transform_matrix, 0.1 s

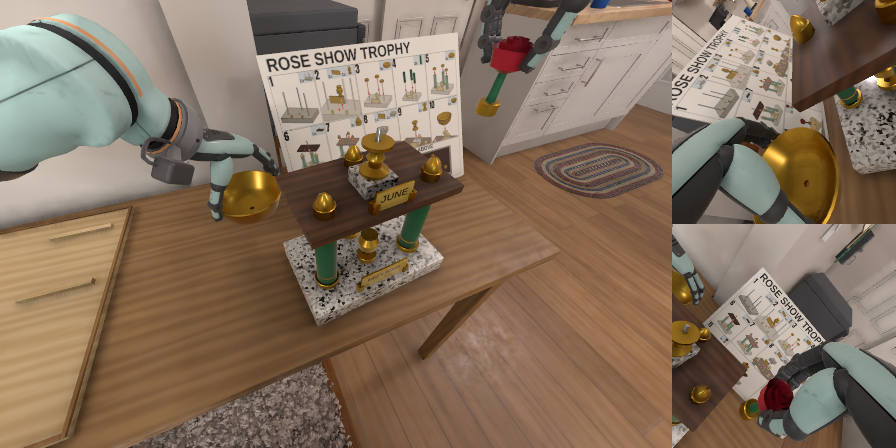R 602 -170 309, 0 0 -100, 89 45 0, 25, tips 13 18 104, 20 56 105, 5 56 105. L 602 130 132, 2 -1 -100, -83 55 -2, 81, tips 13 17 100, 18 -94 101, 3 -90 105. Base. Head 0 21. Camera 316 0 373, 68 0 -73, 0 -100 0
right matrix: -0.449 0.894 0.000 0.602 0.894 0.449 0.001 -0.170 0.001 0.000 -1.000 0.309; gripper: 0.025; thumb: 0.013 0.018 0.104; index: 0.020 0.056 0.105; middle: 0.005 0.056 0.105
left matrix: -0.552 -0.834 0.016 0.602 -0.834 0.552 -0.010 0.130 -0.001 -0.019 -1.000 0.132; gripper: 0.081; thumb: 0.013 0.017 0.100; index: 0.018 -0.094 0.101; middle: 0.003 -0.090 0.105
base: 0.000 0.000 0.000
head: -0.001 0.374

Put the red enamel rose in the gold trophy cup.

right matrix: -0.449 0.894 0.000 0.602 0.894 0.449 0.000 -0.170 0.000 0.000 -1.000 0.310; gripper: 0.011; thumb: 0.015 0.038 0.099; index: 0.018 0.044 0.102; middle: 0.005 0.046 0.101
left matrix: -0.552 -0.834 0.017 0.602 -0.834 0.552 -0.010 0.129 -0.001 -0.020 -1.000 0.160; thumb: 0.011 0.008 0.102; index: 0.017 -0.081 0.105; middle: 0.003 -0.081 0.106
